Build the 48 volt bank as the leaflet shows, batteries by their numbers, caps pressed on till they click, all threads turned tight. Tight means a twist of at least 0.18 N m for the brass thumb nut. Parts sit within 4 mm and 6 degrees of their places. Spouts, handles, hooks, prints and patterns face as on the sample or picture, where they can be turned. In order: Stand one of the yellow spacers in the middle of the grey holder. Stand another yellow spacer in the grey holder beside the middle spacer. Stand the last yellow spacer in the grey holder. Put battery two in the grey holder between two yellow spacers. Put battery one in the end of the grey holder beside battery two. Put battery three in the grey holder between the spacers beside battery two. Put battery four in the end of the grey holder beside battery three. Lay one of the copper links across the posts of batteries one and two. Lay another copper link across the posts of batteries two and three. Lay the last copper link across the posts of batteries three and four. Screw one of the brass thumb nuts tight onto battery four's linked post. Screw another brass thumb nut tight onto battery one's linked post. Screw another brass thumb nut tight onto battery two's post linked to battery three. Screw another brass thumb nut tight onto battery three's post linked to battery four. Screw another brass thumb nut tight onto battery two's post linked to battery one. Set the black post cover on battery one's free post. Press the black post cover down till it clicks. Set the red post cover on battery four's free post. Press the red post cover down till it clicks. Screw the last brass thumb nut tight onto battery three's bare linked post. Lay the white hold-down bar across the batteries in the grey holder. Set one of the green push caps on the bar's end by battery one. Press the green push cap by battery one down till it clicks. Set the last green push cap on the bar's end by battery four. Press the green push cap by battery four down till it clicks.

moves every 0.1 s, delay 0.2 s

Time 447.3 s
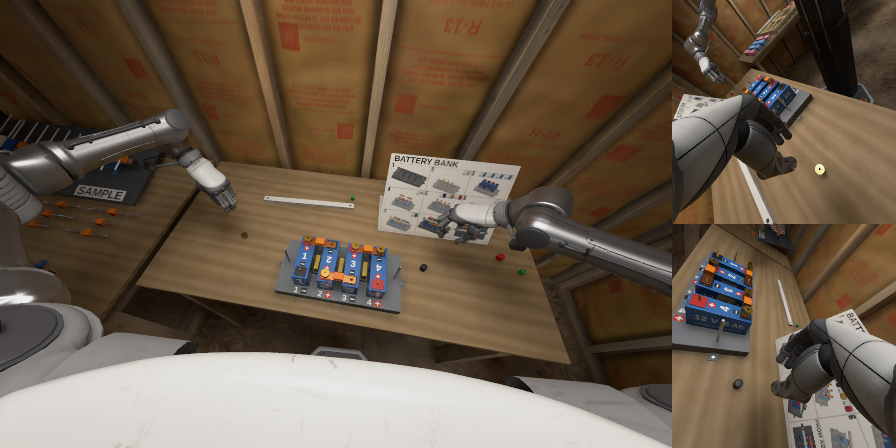C555 R582638335500600501422500563029t515528634i526573635m507573635r489544571e649567249 L406636364500600500414500551028t515472634i526428635m507428636r489457571e363558301 E505555

hold
hold
L500508499i500499500m500499500
L500519499t500503500i500497500m500496500
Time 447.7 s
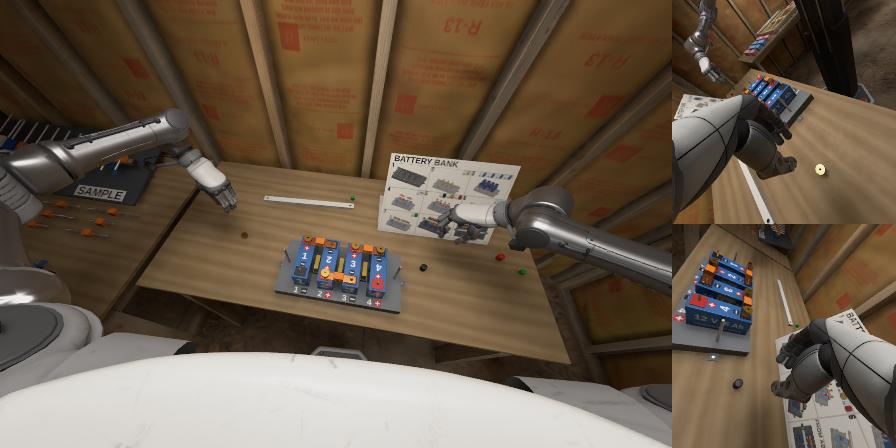C555 R582638335500600500422500563029t515528634i526573635m507573635r489544571e649567248 L406636364500600500414500551028t515472634i526428635m507428636r489457571e363558301 E505555

L500535499
L500546499
L501554498e516530508
L500554499e519530509
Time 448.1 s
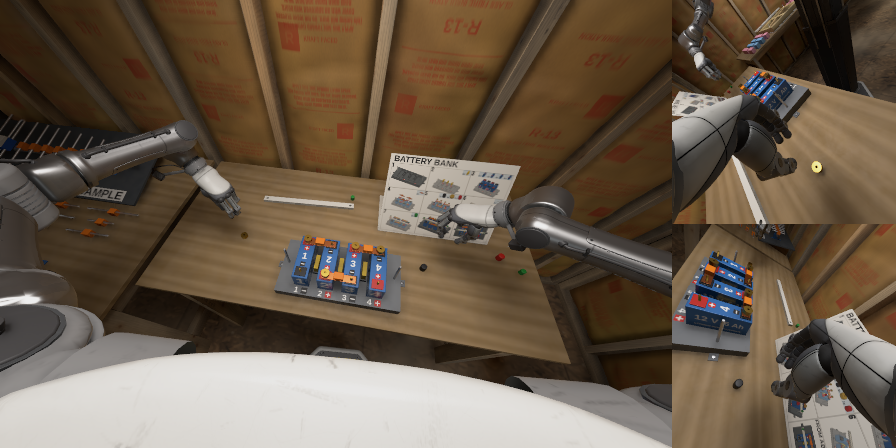C555 R582638335500600501422500563029t515528634i526573635m507573635r489544571e649567249 L406649364500600499414500551034t515474634i526425635m507424636r489457571e366566303 E505555

L500549499e520530508
L500541498e518524506
L500529498
L500517499
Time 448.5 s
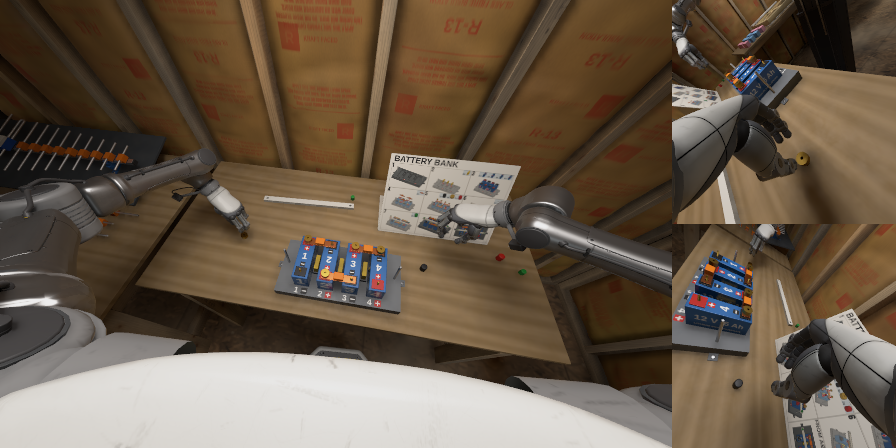C555 R582638335500600501422500563029t515528634i526573635m507573635r489544571e649567248 L406670363500600499414501551034t514474634i526425635m507424636r489457571e373577306 E505555

L500507499
hold
hold
hold
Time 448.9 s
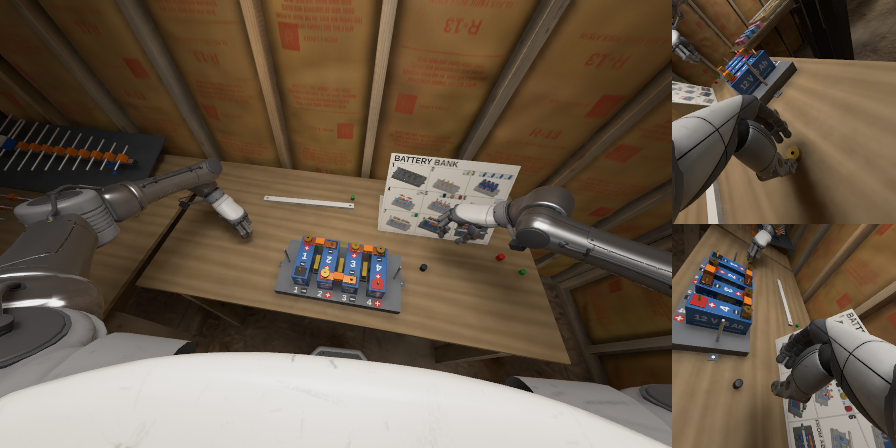C555 R582638335500600501422500563029t515528634i526573635m507573635r489544571e649567248 L406675364500600500414500551034t514474634i526425635m507424636r489457571e376580306 E505555

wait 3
L501506499
L502512500
L502515500
L500513500t500498500i500502500m500502500
L500508499t501494500i500505500m500506500
